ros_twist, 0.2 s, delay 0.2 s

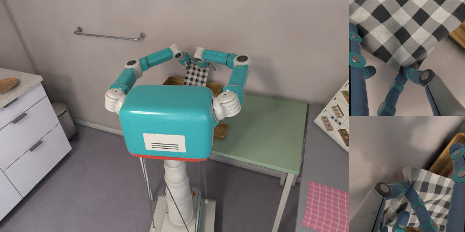R 666 -115 227, 71 -6 -70, -59 48 -65, 0, tips 0 -5 122, 75 0 122, 0 5 121, -76 0 122. L 692 -2 229, 66 -28 -69, -62 31 -72, 0, tips 0 2 123, 83 0 119, 0 -6 124, -75 0 122. Base. Camera -952 -270 1095, 76 19 -62, 18 -98 -9

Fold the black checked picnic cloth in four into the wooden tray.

right_twist: {linear: {x: 0.024, y: -0.005, z: -0.001}, angular: {x: -0.03, y: -0.06, z: 0.01}}
right_gripper: {position: 0.000}
right_thumb: {thumb_x: 0.000, thumb_y: 0.000, thumb_z: 0.000}
right_index: {index_x: 0.000, index_y: 0.000, index_z: 0.000}
right_middle: {middle_x: 0.000, middle_y: 0.000, middle_z: 0.000}
right_ring: {ring_x: 0.000, ring_y: 0.000, ring_z: 0.000}
left_twist: {linear: {x: 0.024, y: -0.005, z: -0.008}, angular: {x: -0.02, y: -0.06, z: 0.00}}
left_gripper: {position: 0.000}
left_thumb: {thumb_x: 0.000, thumb_y: 0.000, thumb_z: 0.000}
left_index: {index_x: 0.000, index_y: 0.000, index_z: 0.000}
left_middle: {middle_x: 0.000, middle_y: 0.000, middle_z: 0.000}
left_ring: {ring_x: 0.000, ring_y: 0.000, ring_z: 0.000}
cmd_vel: {linear: {x: 0.000, y: 0.000}, angular: {z: 0.00}}
